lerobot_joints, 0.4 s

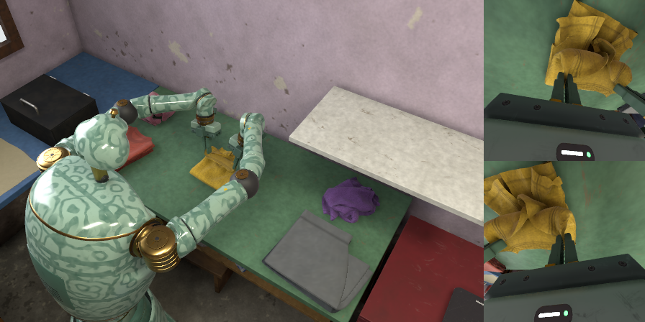R joints 109 12 -97 52 -105 114 -4, 615 -87 81, -25 15 -96, 7 -98 -17, 4. L joints 106 13 -89 57 -110 112 16, 610 60 83, -21 -20 -96, 16 -97 17, 4. Torso joints 194. Base. Camera -245 -833 1296, 53 45 -72, 64 -77 0
{"right_j1.pos": 109.4, "right_j2.pos": 12.0, "right_j3.pos": -97.1, "right_j4.pos": 51.8, "right_j5.pos": -105.0, "right_j6.pos": 114.2, "right_j7.pos": -3.7, "right_grip.pos": 4, "left_j1.pos": 106.1, "left_j2.pos": 12.5, "left_j3.pos": -88.8, "left_j4.pos": 56.7, "left_j5.pos": -110.2, "left_j6.pos": 112.3, "left_j7.pos": 16.1, "left_grip.pos": 4, "t1.pos": 194.2, "forward.pos": 0.0, "left.pos": 0.0, "turn_left.pos": 0.0}

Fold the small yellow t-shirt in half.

{"right_j1.pos": 112.8, "right_j2.pos": 19.4, "right_j3.pos": -94.4, "right_j4.pos": 68.2, "right_j5.pos": -104.3, "right_j6.pos": 115.1, "right_j7.pos": 5.6, "right_grip.pos": 5, "left_j1.pos": 108.2, "left_j2.pos": 18.0, "left_j3.pos": -85.6, "left_j4.pos": 71.2, "left_j5.pos": -110.3, "left_j6.pos": 114.7, "left_j7.pos": 25.0, "left_grip.pos": 5, "t1.pos": 194.6, "forward.pos": -0.2, "left.pos": -0.1, "turn_left.pos": 0.0}
